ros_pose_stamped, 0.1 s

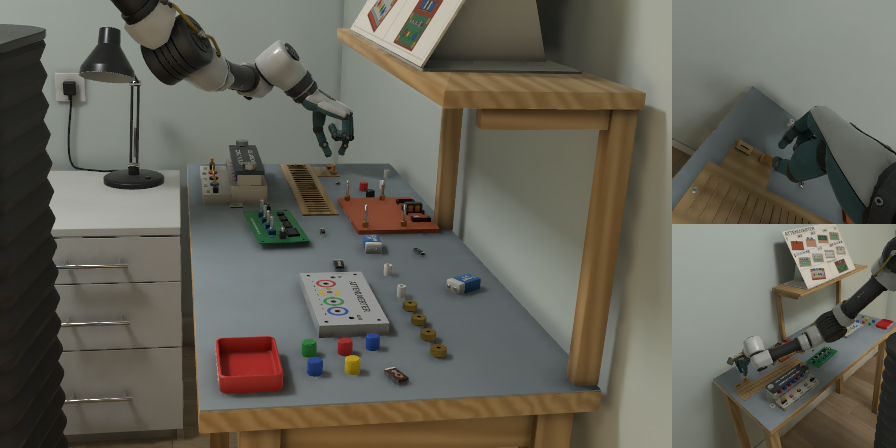R 421 -650 55, 1 -10 -100, 17 -98 10, 5, tips 15 33 125, 16 61 125, 6 44 74, -10 40 66, -21 39 60. Base. Camera -1392 -639 474, 95 -1 -31, 0 -100 4
pose: {position: {x: 0.4213, y: -0.6497, z: 0.0547}, orientation: {x: 0.995, y: 0.087, z: 0.002, w: 0.050}}
gripper: {position: 0.0049}
thumb: {thumb_x: 0.0146, thumb_y: 0.0326, thumb_z: 0.1247}
index: {index_x: 0.0156, index_y: 0.0610, index_z: 0.1255}
middle: {middle_x: 0.0061, middle_y: 0.0440, middle_z: 0.0737}
ring: {ring_x: -0.0096, ring_y: 0.0398, ring_z: 0.0659}
little: {little_x: -0.0210, little_y: 0.0394, little_z: 0.0597}
base: {forward: 0.0000, left: 0.0000, turn_left: 0.000}

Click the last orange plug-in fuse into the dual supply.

pose: {position: {x: 0.4216, y: -0.6480, z: 0.0468}, orientation: {x: 0.995, y: 0.088, z: 0.003, w: 0.052}}
gripper: {position: 0.0045}
thumb: {thumb_x: 0.0148, thumb_y: 0.0326, thumb_z: 0.1248}
index: {index_x: 0.0150, index_y: 0.0613, index_z: 0.1253}
middle: {middle_x: 0.0063, middle_y: 0.0440, middle_z: 0.0737}
ring: {ring_x: -0.0097, ring_y: 0.0398, ring_z: 0.0658}
little: {little_x: -0.0207, little_y: 0.0395, little_z: 0.0599}
base: {forward: 0.0000, left: 0.0001, turn_left: 0.000}
